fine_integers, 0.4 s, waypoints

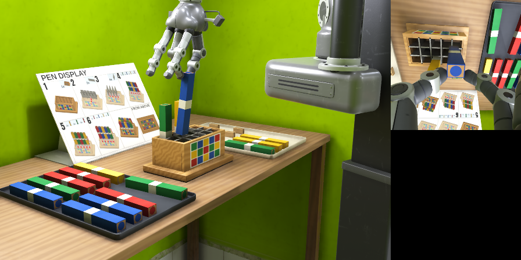R 416 210 291, 4 7 -100, -37 93 5, 24, tips 0 -26 176, 30 110 169, 0 22 178, -30 106 171. Base. Camera -644 863 433, 82 -53 -24, -54 -84 0
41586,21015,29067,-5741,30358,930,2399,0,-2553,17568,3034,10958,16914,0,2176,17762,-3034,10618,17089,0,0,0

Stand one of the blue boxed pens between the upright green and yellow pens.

45719,20280,28841,-5724,30376,811,900,0,-2180,17476,3034,11457,16502,0,1697,17630,-3034,10610,17096,0,0,-1
